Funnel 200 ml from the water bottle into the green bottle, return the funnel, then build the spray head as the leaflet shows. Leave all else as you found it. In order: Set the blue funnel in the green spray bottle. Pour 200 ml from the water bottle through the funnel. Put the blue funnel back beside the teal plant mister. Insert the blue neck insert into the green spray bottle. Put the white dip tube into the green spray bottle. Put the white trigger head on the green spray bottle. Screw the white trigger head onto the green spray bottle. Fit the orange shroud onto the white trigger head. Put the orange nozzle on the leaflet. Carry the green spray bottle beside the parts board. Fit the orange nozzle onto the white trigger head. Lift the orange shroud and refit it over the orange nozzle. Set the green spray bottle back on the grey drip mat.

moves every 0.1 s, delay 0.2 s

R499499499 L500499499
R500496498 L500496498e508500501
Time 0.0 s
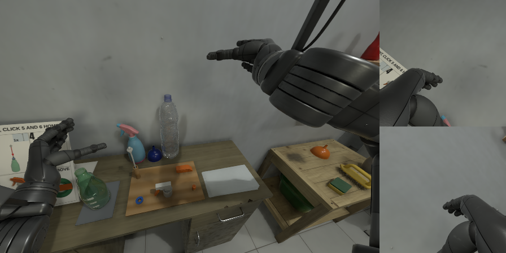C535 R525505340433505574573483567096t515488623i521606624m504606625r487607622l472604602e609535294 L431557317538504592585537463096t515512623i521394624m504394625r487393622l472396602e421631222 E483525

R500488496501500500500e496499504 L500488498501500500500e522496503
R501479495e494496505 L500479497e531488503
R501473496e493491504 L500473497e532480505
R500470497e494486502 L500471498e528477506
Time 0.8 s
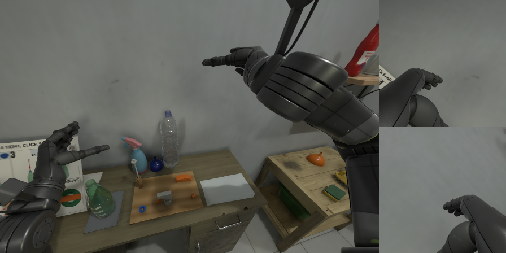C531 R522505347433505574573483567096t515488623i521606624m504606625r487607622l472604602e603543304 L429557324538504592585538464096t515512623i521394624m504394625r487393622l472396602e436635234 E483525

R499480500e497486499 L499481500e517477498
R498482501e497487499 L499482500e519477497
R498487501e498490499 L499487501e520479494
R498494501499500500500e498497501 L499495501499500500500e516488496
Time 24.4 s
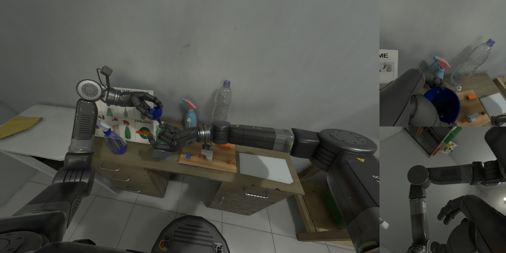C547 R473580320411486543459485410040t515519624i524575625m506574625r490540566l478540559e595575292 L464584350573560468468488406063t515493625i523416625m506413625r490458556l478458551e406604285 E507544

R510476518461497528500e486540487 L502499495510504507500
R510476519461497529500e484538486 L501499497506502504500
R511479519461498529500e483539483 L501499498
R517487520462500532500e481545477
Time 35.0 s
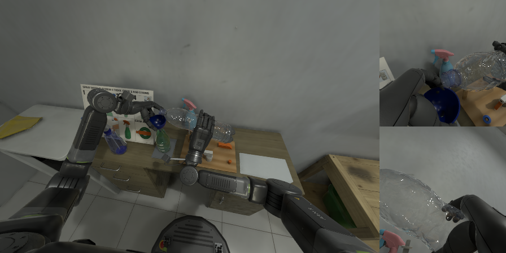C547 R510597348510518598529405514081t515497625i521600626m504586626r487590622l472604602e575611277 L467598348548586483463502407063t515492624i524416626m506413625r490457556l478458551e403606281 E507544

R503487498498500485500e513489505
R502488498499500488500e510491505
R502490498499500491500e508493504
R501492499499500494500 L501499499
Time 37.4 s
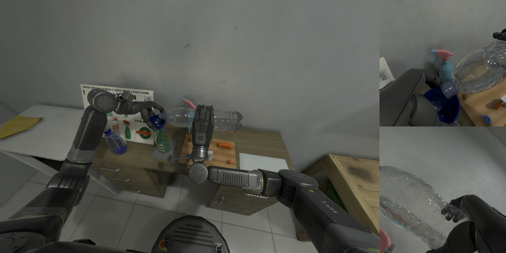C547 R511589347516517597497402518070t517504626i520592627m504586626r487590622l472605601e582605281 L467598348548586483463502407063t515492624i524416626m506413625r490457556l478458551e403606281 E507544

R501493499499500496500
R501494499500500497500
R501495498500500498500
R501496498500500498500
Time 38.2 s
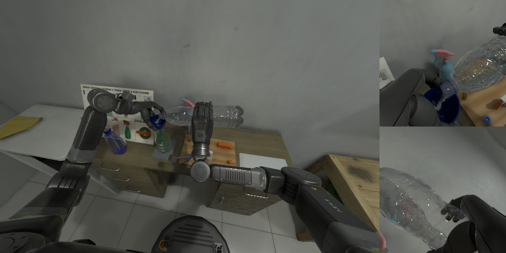C547 R511586347518517597490402519070t516504626i520592627m504586626r487590622l472605601e584603282 L467598348548586483463502407063t515492624i524416626m506413625r490457556l478458551e403606281 E507544

R501497499500500500500
hold
hold
hold
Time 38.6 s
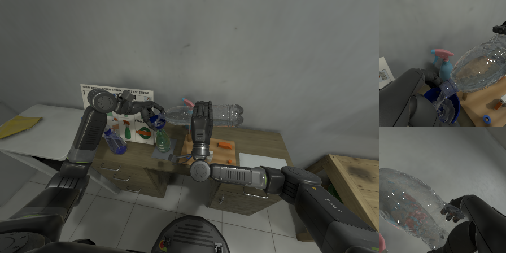C547 R511585347518517597489402519070t516504626i521592627m504586626r487590622l472605601e584602282 L467598348548586483463502407063t515492624i524416626m506413625r490457556l478458551e403606281 E507544

hold
hold
hold
hold
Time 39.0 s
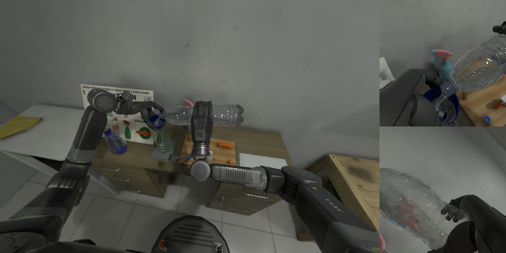C547 R511585348518517597489402519070t516504626i521592627m504586626r487590622l472605601e584602282 L467598348548586483463502407062t515492624i524417626m506413625r490457556l478458551e403606281 E507544

hold
hold
hold
hold
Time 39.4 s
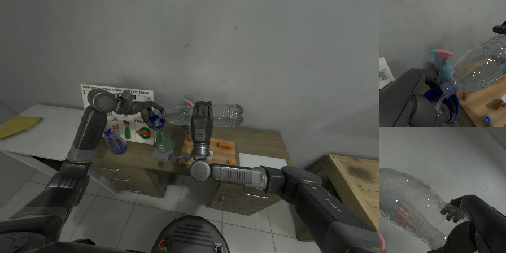C547 R511585348518517597489402519070t516504626i521592627m504586626r487590622l472605601e584602282 L467598348548586483463502407062t515492624i524417626m506413625r490457556l478458551e403606281 E507544

hold
hold
hold
hold
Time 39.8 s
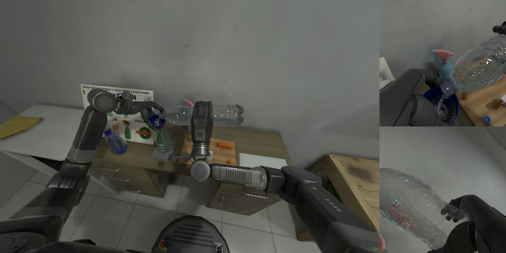C547 R511585348518517597489402519070t516504626i521592627m504586626r487590622l472605601e584602282 L467598348548586483463502407062t515492624i524417626m506413625r490457556l478458551e403606281 E507544

R501498499500500500500
hold
hold
hold
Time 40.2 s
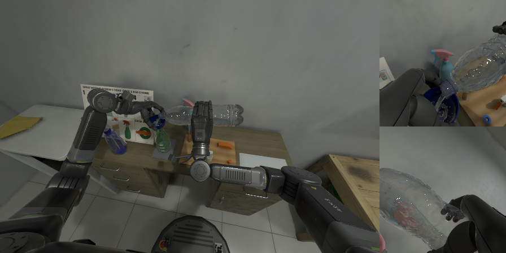C547 R511585348518517597489402519070t516504626i521592627m504586626r487590622l472605601e584602282 L467598348548586483463502407062t515492624i524417626m506413625r490457556l478458551e403606281 E507544

R501498498
hold
R501500498500500501500
R502503499500500503500
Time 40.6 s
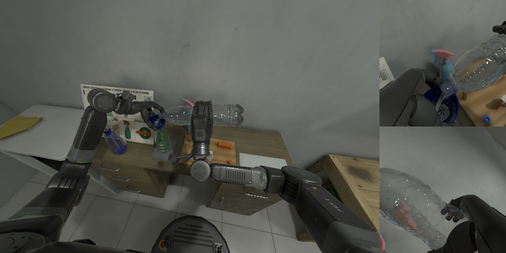C547 R511585348518517597489402519070t516504626i521592627m504586626r487590622l472605601e584602282 L467598348548586483463502407062t515492624i524417626m506413625r490457556l478458551e403606281 E507544

hold
R501500499500500502500
hold
hold
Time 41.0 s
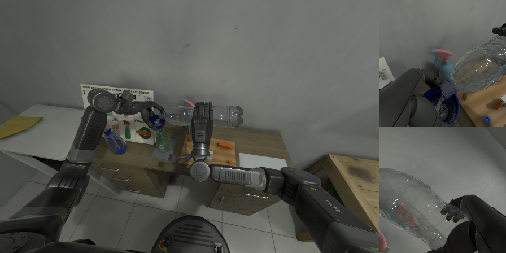C547 R511586348517517597491402519070t516504626i521592627m504586626r487590622l472605601e583603281 L467598348548586483463502407062t515492624i524417626m506413625r490457556l478458551e403606281 E507544

hold
hold
hold
hold
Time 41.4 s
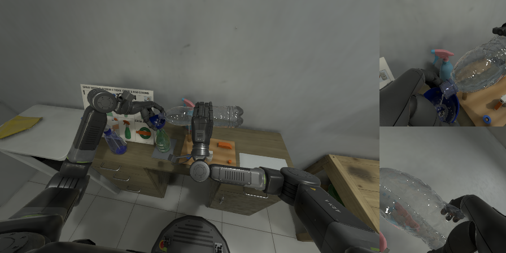C547 R511587348517517597492402519070t516504626i520592627m504586626r487590622l472605601e583603281 L467598348548586483463502407062t515492624i524417626m506413625r490457556l478458551e403606281 E507544

hold
hold
hold
hold
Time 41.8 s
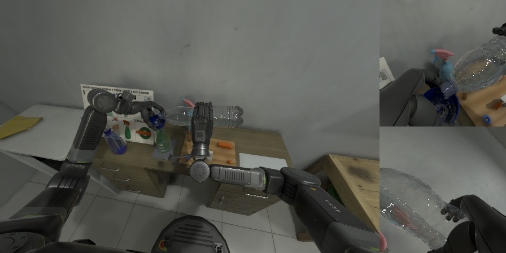C547 R511587348517517597492402519070t516504626i520592627m504586626r487590622l472605601e583603281 L467598348548586483463502407062t515492624i524417626m506413625r490457556l478458551e403606281 E507544

hold
hold
R501496499500500499500
R501494499500500497500e503494504
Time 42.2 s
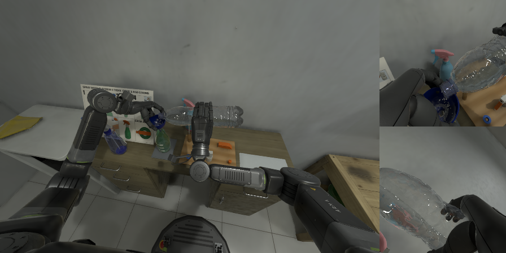C547 R511587348517517597492402519070t516504626i520592627m504586626r487590622l472605601e583603281 L467598348548586483463502407062t515492624i524417626m506413625r490457556l478458551e403606281 E507544

R501494499
hold
R501498498
R500498498500500500500
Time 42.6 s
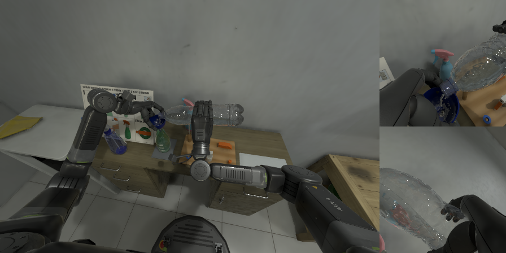C547 R511585348518517597489402519070t516504626i520592627m504586626r487590622l472605601e584602283 L467598348548586483463502407062t515492624i524417626m506413625r490457556l478458551e403606281 E507544

hold
hold
R501498499500500500500
hold
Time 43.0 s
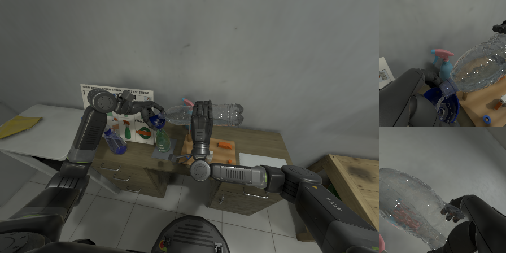C547 R511585348518517597488402519070t516504626i521592627m504586626r487590622l472605601e584602283 L467598348548586483463502407062t515492624i524417626m506413625r490457556l478458551e403606281 E507544

hold
hold
hold
hold
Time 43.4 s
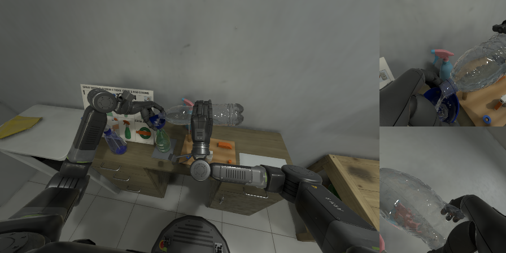C547 R511585348518517597488403519070t516504626i521592627m504586626r487590622l472605601e584601283 L467598348548586483463502407062t515492624i524417626m506413625r490457556l478458551e403606281 E507544

hold
hold
R501498498500500500500
hold
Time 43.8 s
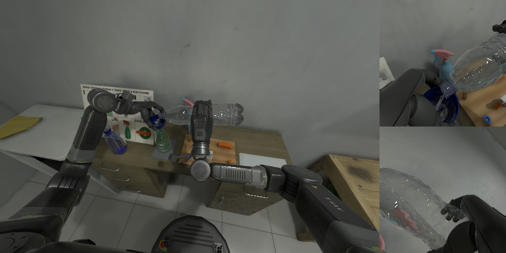C547 R511585348518517597488403519070t516504626i521592627m504586626r487590622l472605601e584601283 L467598348548586483463502407062t515492624i524417626m506413625r490457556l478458551e403606281 E507544

R501497499
R501497499500500499500
Lt499489499
hold
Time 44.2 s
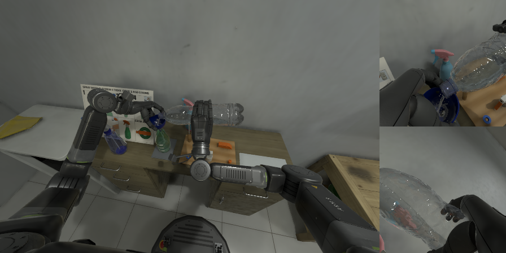C547 R511584348518517597487403519070t516504626i521592627m504586626r487590622l472605601e584601283 L467598348548586483463502407062t515492624i524417626m506413625r490457556l478458551e403606281 E507544

hold
R501497499500500500500
hold
R501497499500500499500
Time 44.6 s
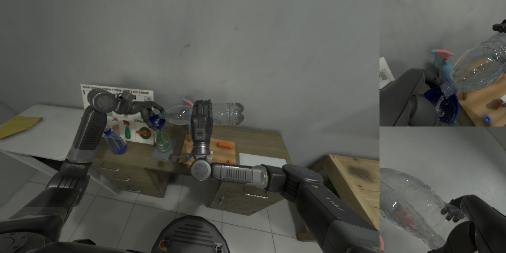C547 R511584348518517597486403519070t516504626i521592627m504586626r487590622l472605601e584601283 L467598348548586483463502407061t514492624i524418626m506413625r490457556l478458551e403606281 E507544

hold
hold
hold
hold
